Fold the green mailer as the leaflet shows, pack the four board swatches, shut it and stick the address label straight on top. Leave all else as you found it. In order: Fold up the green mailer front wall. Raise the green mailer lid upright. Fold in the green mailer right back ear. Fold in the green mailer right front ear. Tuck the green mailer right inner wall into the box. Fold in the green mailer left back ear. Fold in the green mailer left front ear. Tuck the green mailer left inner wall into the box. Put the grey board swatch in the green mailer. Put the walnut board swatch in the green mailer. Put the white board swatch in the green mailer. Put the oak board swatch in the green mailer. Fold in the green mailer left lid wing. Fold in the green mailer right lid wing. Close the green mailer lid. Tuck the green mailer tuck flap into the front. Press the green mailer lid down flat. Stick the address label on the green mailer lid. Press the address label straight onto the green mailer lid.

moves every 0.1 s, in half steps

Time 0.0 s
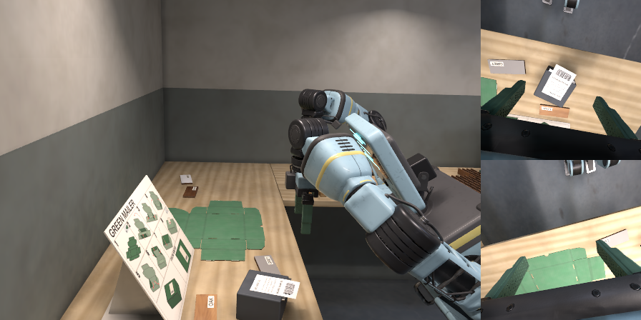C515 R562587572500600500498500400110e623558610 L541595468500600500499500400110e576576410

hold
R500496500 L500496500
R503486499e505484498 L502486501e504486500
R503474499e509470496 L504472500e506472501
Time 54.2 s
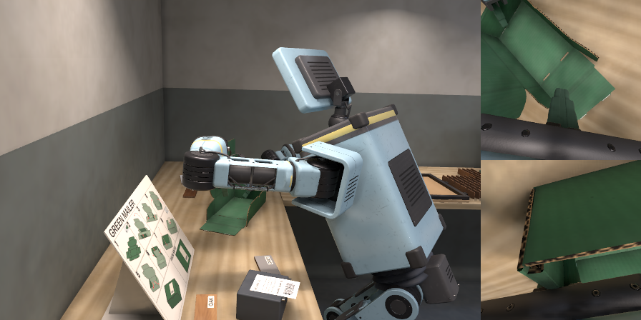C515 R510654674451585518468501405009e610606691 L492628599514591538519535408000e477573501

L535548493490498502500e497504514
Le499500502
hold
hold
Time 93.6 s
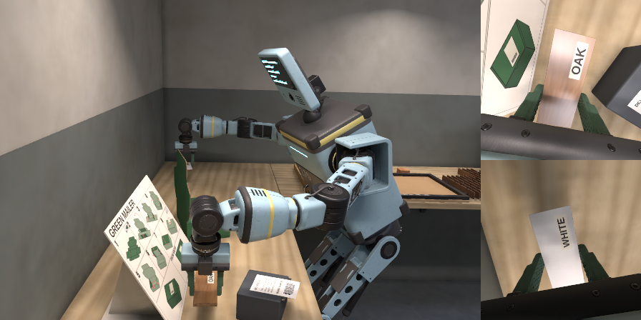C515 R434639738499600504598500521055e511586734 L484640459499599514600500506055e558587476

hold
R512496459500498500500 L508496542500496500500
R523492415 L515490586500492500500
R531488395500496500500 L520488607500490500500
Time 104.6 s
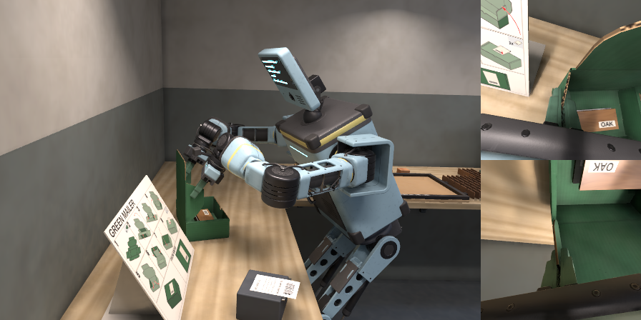C515 R447617619453582467558500418002e492589708 L463616564443582499499500600002e530583500

R491504509501440498500 L498502490500560500500
R492504507501442498500e512496524 L498502490500558500500
R492502507500446500523 L496502491500554500523
R494502504500462500500 L496502494500538500500
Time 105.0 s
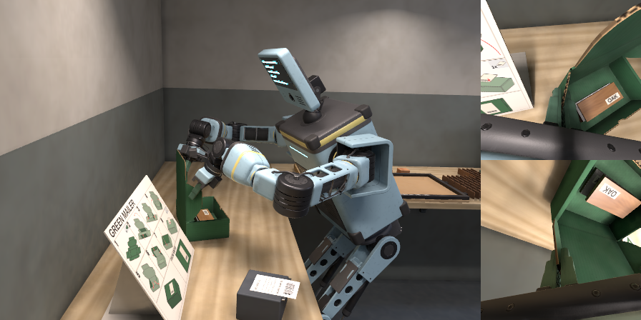C515 R445617621471582451586500449010e496589715 L463616562448582522540500592002e538585491

R495502502500480500500 L497502496500518500500
R496500503502490501500 L499502497500508500500
R499496506502492501500 L502498496498508499500
R503472520500490500500 L514472487498510499500
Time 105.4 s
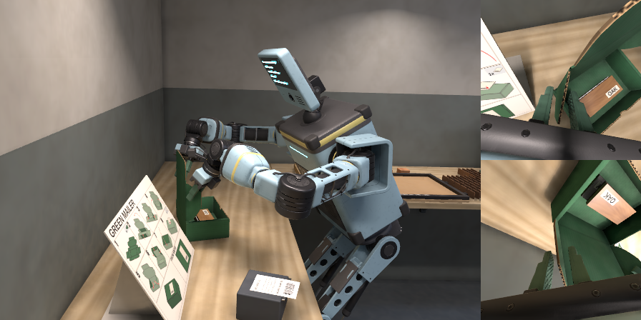C515 R445616622475583450590501457025e496589715 L463615561450583527548501588025e539586490

R509448536500486500530 L525448477500514500530
R506442541498482499500 L527442469502518501500
R496452538494476499500 L519450467502522501500
R475476528488464501500 L498472465502534501500
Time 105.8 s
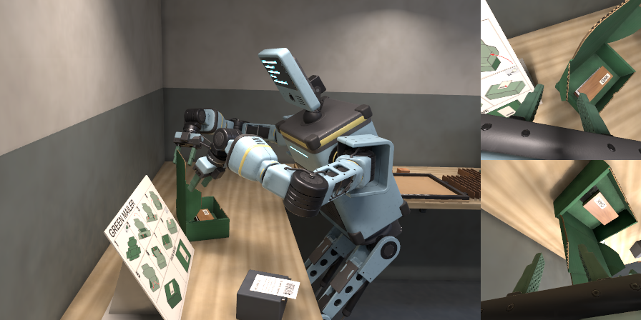C515 R445605630484581443596500472055e498586719 L468604555454582535561500579055e545582485

R459498519484454501500 L477494466505546503500
R452510514480450499500 L467506463507552504500
R452512511479450501500 L465506462506552505500
R458512512479454501500 L469508468506550505500
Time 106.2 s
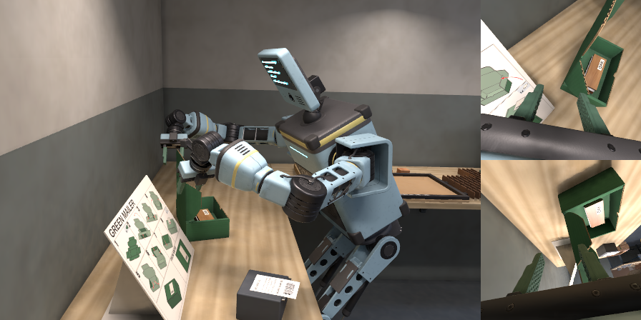C515 R435607633508571431600498510055e494590712 L461604546469579554586499550055e545586485

R463512510481458502500 L472510475504546505500
R474520498486466502500 L476520490503534504500
R489532477490480502500e482504455 L479536510501520503500
R502542461496490503500 L484548528
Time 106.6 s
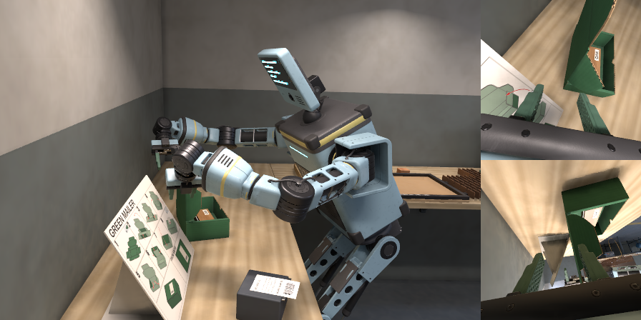C515 R430612631523564427595500531055e489591699 L456610546481577561595500530055e538588491

R512546454 L487552538499502502500
R512534463 L491538531
R505514485 L495516513
hold
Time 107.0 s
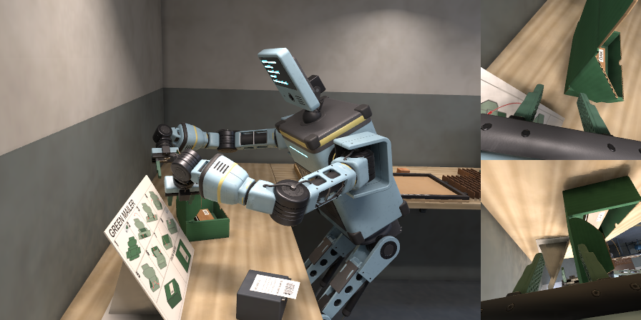C515 R432618625524565427595501532055e489595697 L454617551480577561595501530055e536592494

hold
R504502500 L504500502
R525502495 L521500515
R547502491499502497500 L537500532
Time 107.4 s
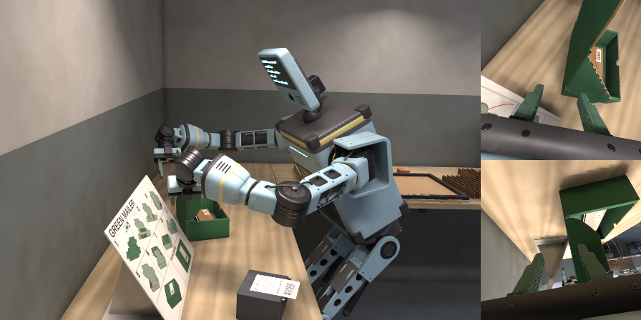C515 R436618624523565427595501531055e490596699 L458617554480577561595501530055e537592493

R553500480 L535500547
R547500465 L519500555e495498504
R533500452500500500500 L501500559e482494518
R523500447500500500480e495498488 L490500555503500499480e476496526
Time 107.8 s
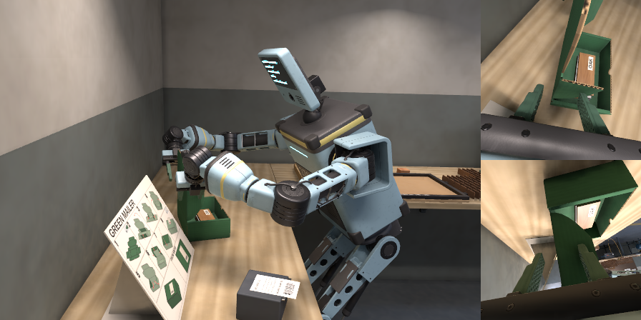C515 R445618616523564427595501531055e492599704 L461617565480577561596501530055e537592494

R510498458498500499500 L484496537504500500500
R497494476496500500500 L482496518505500503500
R490494484494502499500 L484494510507498504500
R492494485495502497465 L485494508508498502465
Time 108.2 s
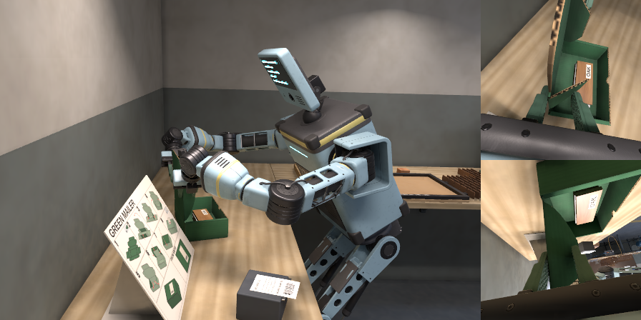C515 R445617611523562425595501530029e491599700 L457616569479574564595500530029e534593497

R497496489 L489496508
R501498494 L496498507
R502500496
R501500494 L499498506
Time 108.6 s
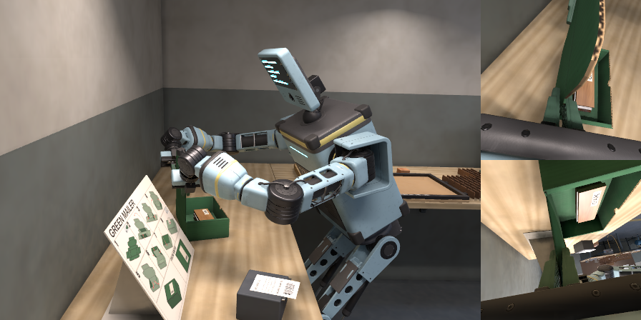C515 R445617610524562425595500531006e490599699 L456616570479573565595500530006e533593498

hold
hold
hold
L512500499499498502540
L523500489499498502540
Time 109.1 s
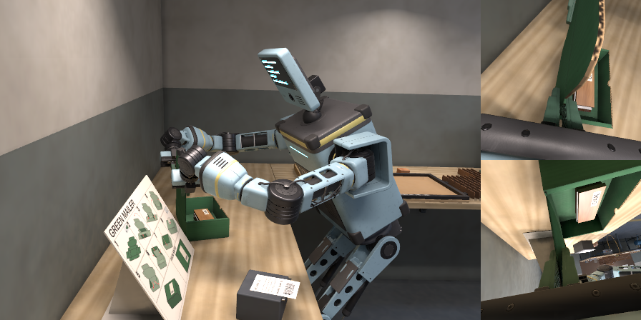C515 R445617610525562425595501532006e490599699 L457615570479573565595501530008e534593497

L530500481500498500540
R498500499 L528496476500498500537
L524480467500500500500
R501500503498502504500 L517462457
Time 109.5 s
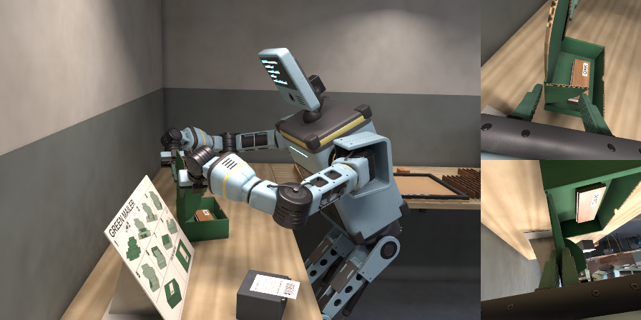C515 R445617609524561425595500530006e490599699 L463614565478573565595501531060e539593492

R511500505495502515500 L516452452
R523502507492500529500 L519448458498500499460
R529506510488500537500 L540442482491498500460
R529508510488500537500 L562436511482494500460
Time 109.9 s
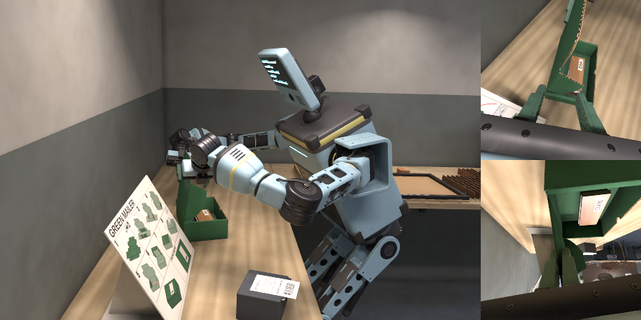C515 R449617610512560421594520529006e495602708 L468602557478575563595502531041e543587487

R529510510489500535500 L568434526476494499460
R529514510489500535500 L562440536476494499473
R527516509489498535500e538512549 L542460559482496500500
R525520508489498535500 L517480581
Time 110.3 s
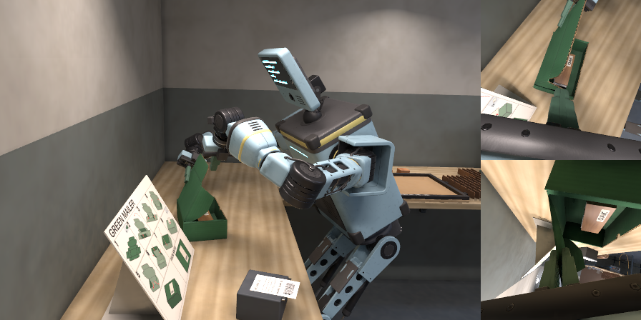C515 R455619612496554416584547526006e503606719 L481590566475584549593507535000e542576488

R524522510489500535500 L497496593498500499500
R522522509490500533500 L488506595
R512516506494500520500 L485510596e450486562
L485510596e453488566
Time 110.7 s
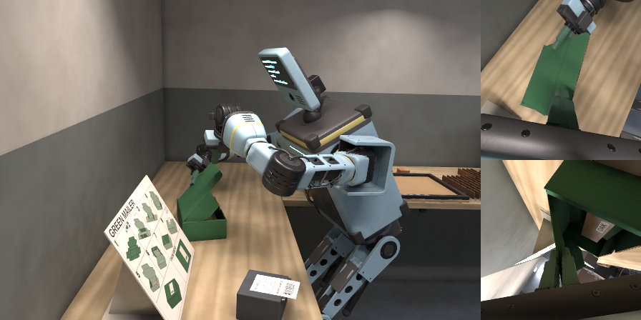C515 R460623614484545412571567521006e510608726 L480590586476584548593507535000e531573500

R499504502 L483510595e457490568
L484510588
L491506554
L497502519
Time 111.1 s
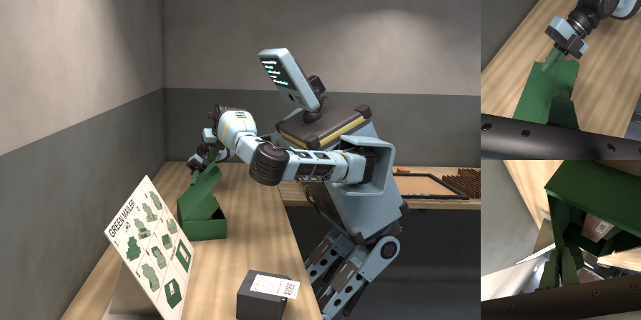C515 R460623614484545412571567521006e510609726 L477592604476585548594507535000e523571513

hold
hold
hold
hold
L500516496500504500500
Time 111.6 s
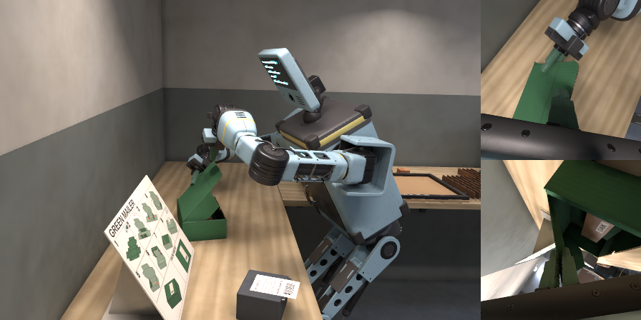C515 R460623614484545412571567521006e510609726 L477592604475584548593507535000e523571513

L501534494500510500500
L500542491498512499500
L504542493498510499500
R500506500502500501500 L515538501499506502500
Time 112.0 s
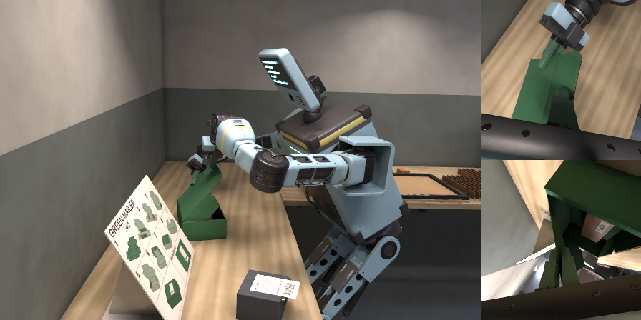C515 R460623614484545412571567521006e510609727 L477600602479585549596507528000e524577511

R502506501501500503500 L529536506501500503500
R502506501500500504500 L530542507500496504500
R500504500499500506500 L527552505497496505500
R500504500497502505500 L521554504496496507500
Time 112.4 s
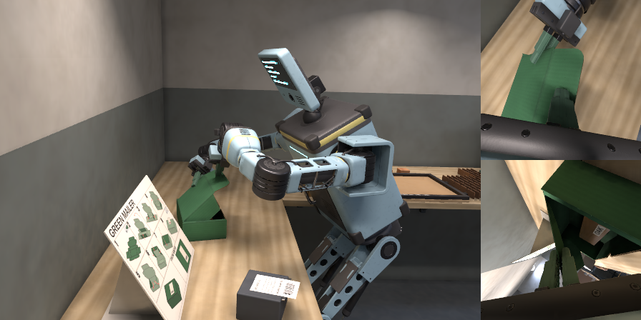C515 R461624614483545412567571523006e511609727 L483609604475584548595512529000e525581508

R502502501495502506500 L513554502497494510500
R504502502496502507500 L504554500497492510500
R505504503495500509500 L498556499497492510500
R506504501495500511500 L492554498497492510500e503520499
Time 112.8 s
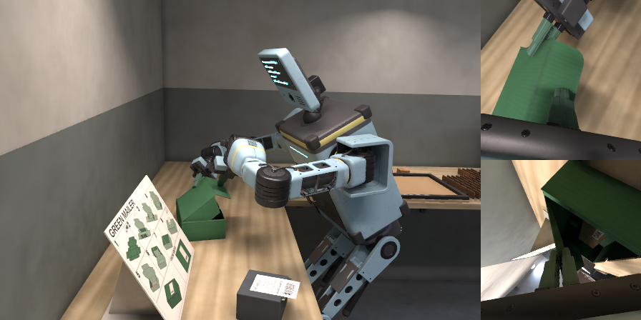C515 R462626614479541411561577521006e513610729 L484619604466582546592520534000e526586507

R506506501495500511500 L486552497495492509500
R509506500495500511500 L480548494495492509500
R511508501494500512500 L480546494495492509500
R511510501494498517500 L488540496497494505500
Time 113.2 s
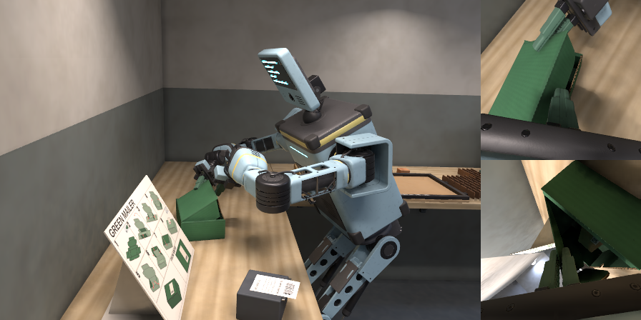C515 R463628615473536411552583518006e516611731 L481628603457580542588528538000e526590507

R513514502494498520500 L498534499
R513516502494498520500 L503526499
R513518500494498520500 L504520500
R512518499495498518500 L504518500
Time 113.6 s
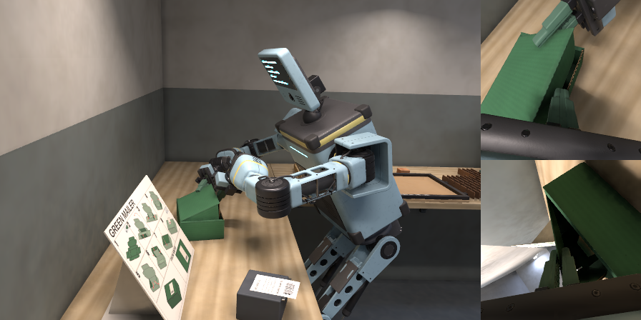C515 R464630615468527409538591514006e520613733 L482634604456580541588528538000e527594507

R511520501498498517500 L504514500
R511520501499498515500 L504510500
R509520500500498513500 L504506502
L500502500
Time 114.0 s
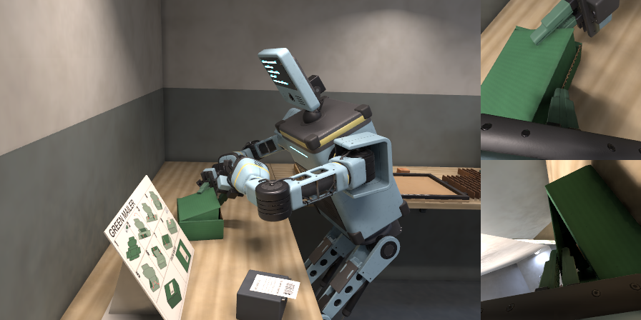C515 R465633615465520408526596511006e522615733 L484637604457580541588528539000e527596507

R507512499502498501500
hold
R504510500
hold
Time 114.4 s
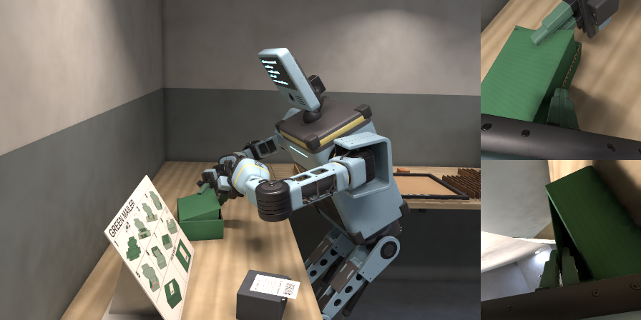C515 R466633615465519408525596510006e522615733 L484637604456580541588528539000e527596507

hold
L502464501
L508430502e493454496
L508420502
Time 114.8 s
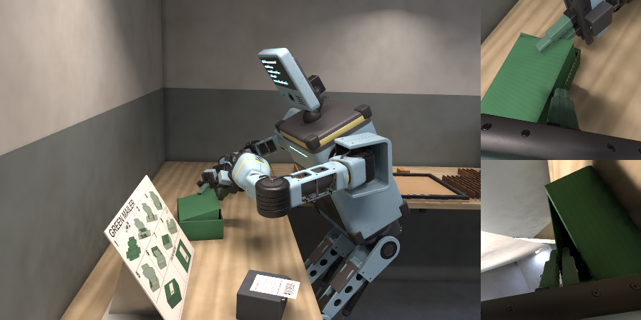C515 R466633615465519408525596510006e522615733 L485630604456580541588528539000e527591507

L499428497498502499500
L475454492496508491500
L451482486495514484500
L446504486496514482500
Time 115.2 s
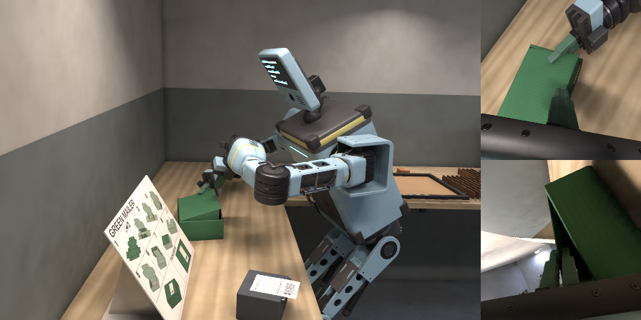C515 R466633615465519408525596511006e522615733 L480619603463583541591524533000e525584508

R503508499504498497516 L455520486496512487500
R500504500 L475534492497506492500
R498494499 L492540498
R498498499500500500500 L498528499
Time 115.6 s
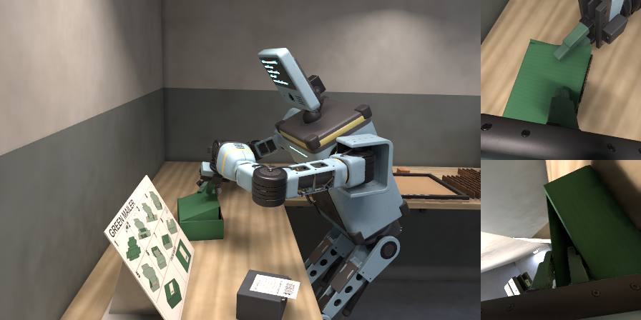C515 R466633615466521408526596512022e522615733 L474626601472587541594518528000e524587510

R500498504
R502496528
R505492552
R508484564
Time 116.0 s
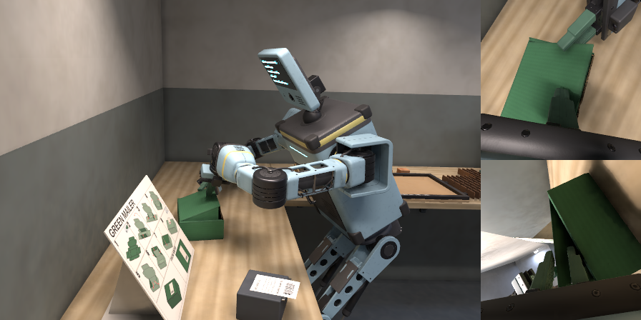C515 R466632621466520408525596512022e525611737 L474626601472586541594518528000e524587510

R508476569500500500508
R503458569 L504514500
R500440563 L508534502
R499444555 L508540502
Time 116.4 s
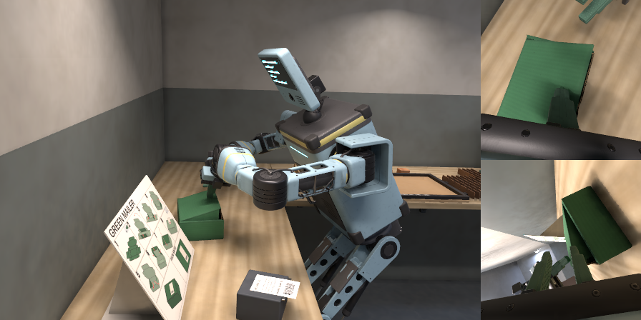C515 R467623636466521408525596512030e536605745 L475630601471586541594518528000e525589510

R499464547498498499500e527460523 L504528500
R501478543 L502516501
R500480540 L500512500
R501480538 L500514500
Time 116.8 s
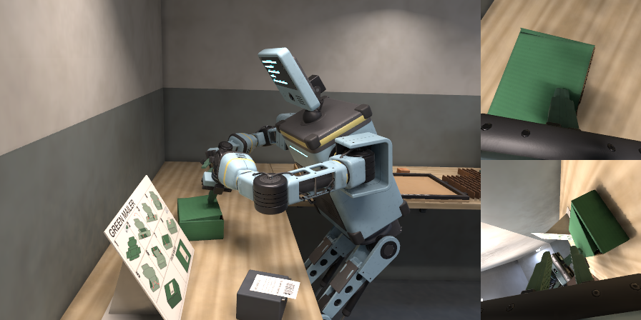C515 R468617646466521408526596512030e542597750 L475634601471586541594518528000e525592510

R501478541e531500509 L500514500
R503478547e541522507 L500514500
R503478551e542538501 L502516501
R501478550e539544498 L502516501
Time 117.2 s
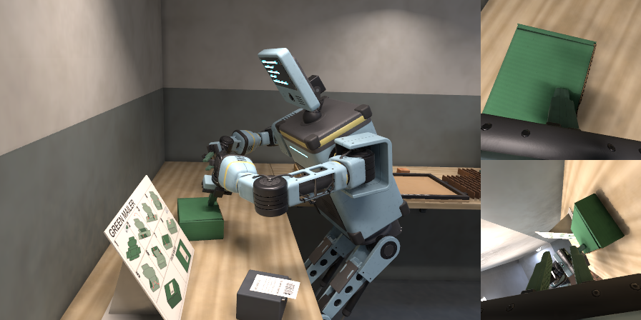C515 R468612657466521408526596512030e550600751 L476637601471587541594518528000e525593510

R500484536e524530497 L502512501
R499494515e509510500 L501504498
L503476490
L505440478500500500540e506462480
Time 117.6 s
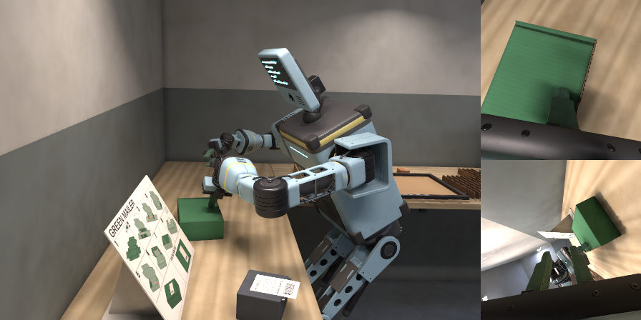C515 R468610661466521408526596512030e553604751 L476637600471587541594518528000e526593509

L515426458498502504500e517454462
L526440437499504506500e536468442
L537466418498508508500e558486422
L545488404496510512500e574496412
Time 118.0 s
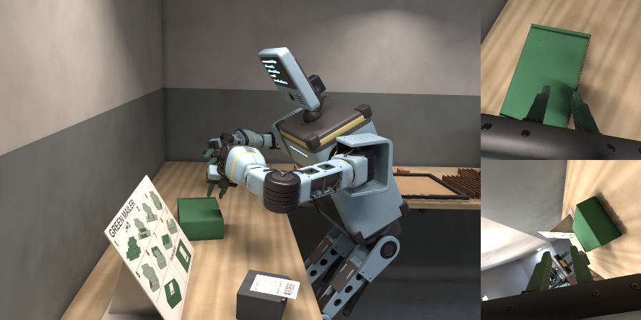C515 R468610661466520408526596512030e553603751 L481624587469585541594523525040e534586496

L550502398498510513500e591502409
L553502397498510513500
L552502398498510513500
L552504398496510512500
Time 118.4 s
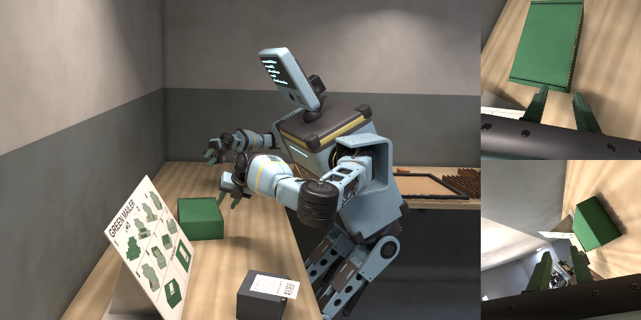C515 R468610661466521408526596512030e553603751 L493624564463583543593533517040e556587478

L552502398496510512500
L552502398498510513500
L550502398498510513500
L552504398496510512500
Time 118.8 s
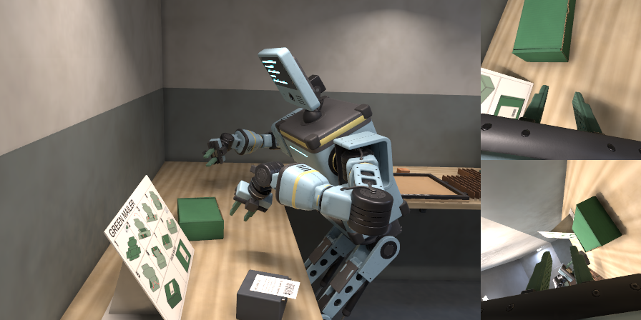C515 R468610661466520408526596512030e553603751 L504625542458580544590542510040e585586467

L552502398496510512500
L552502398498512513500
L550502398497512514500
L550502398497510514500e605476518
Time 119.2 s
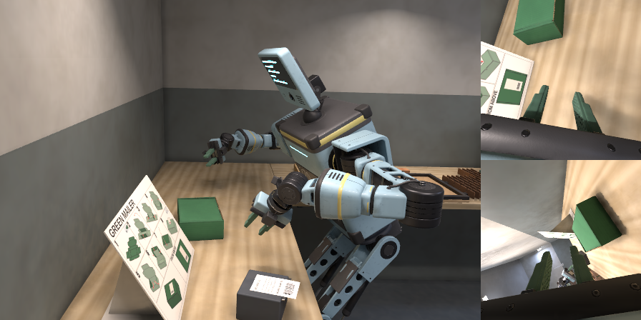C515 R468610661466520408526596512030e553603751 L516625519454576546586551502040e613580467

L550502398496510512500
L550502398496510512500
R500500500 L552504398496512512500
L552502398497512514500e553500523
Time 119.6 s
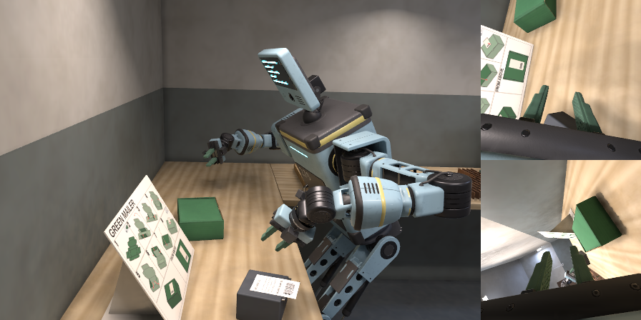C515 R468610661466521408526596512030e553603751 L527625496450572548581559494040e631576473

L550502398497510514500
L551502396496510512500
L552504398496512512500
L552502398498510513500
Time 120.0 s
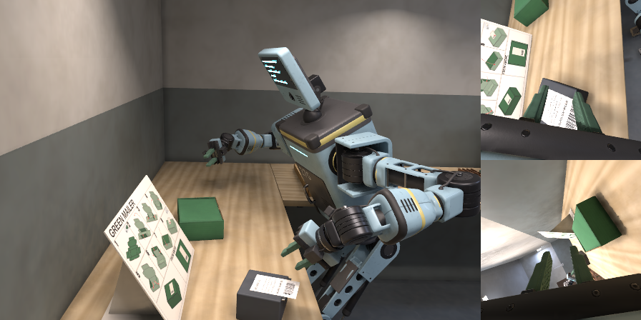C515 R468610661466521408526596512030e553603751 L539626474447568551573567487040e637577476

L552502398498510513500
L551502400495510513500e487514491
L534502430495508509500e488514494
L512502472
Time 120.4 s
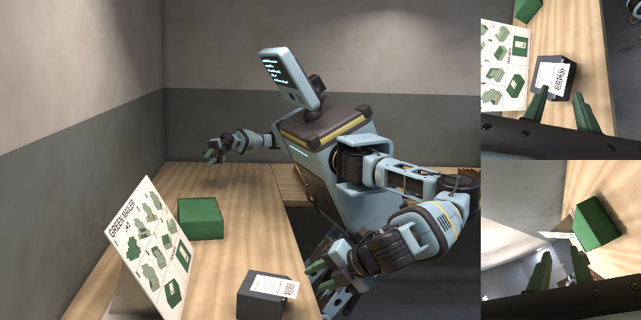C515 R468610661466521408526596512030e553603751 L549626454444563553565573481040e636579475

hold
hold
L500500500
hold
L496504503
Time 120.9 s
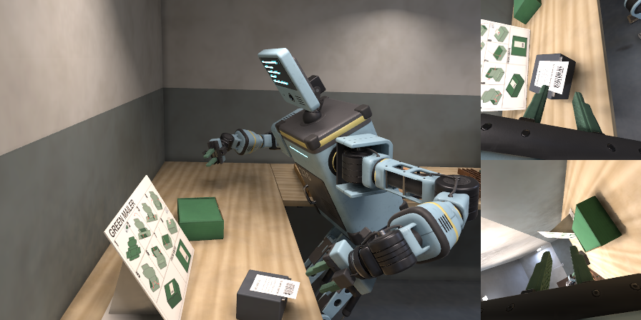C515 R468610661466521408526596512030e553603751 L549626453445564553566573481040e636579475

L483518516
L471528526502500501500
L470530527
L471528526
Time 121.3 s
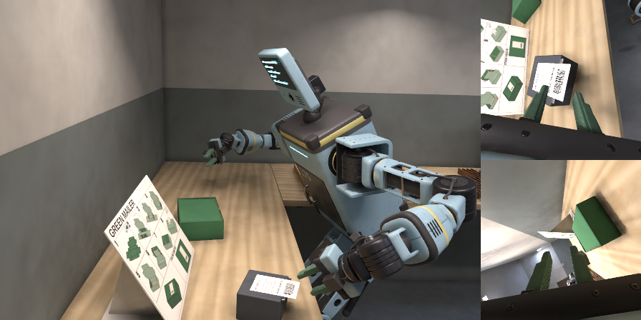C515 R468610661466521408526596512030e553603751 L544631458444563554565573481040e634579474

L474526525
L477526522
L478526520
L482522518
